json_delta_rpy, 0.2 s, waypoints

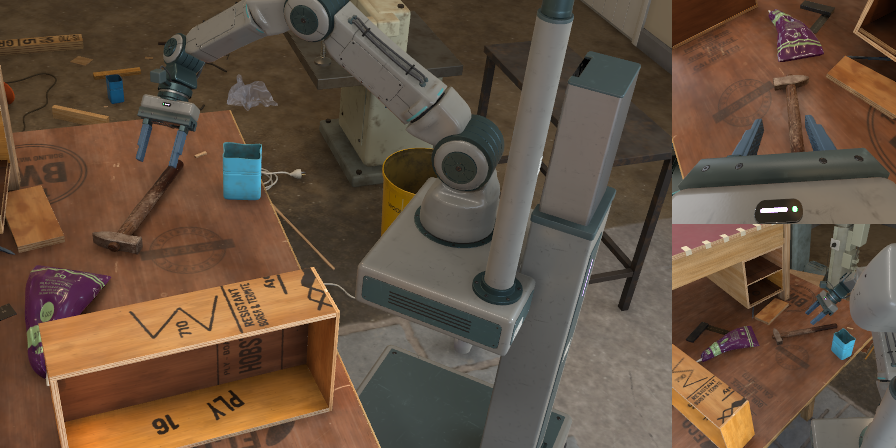R 646 168 118, -15 70 -69, 98 22 0, 60. Camera -342 1425 1137, 34 -73 -59, -89 -46 6

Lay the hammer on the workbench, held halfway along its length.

{"arm": {"position": {"x": -9.4, "y": -8.7, "z": 19.2}, "rotation": {"roll": 0.5, "pitch": 0.5, "yaw": 0.1}}}
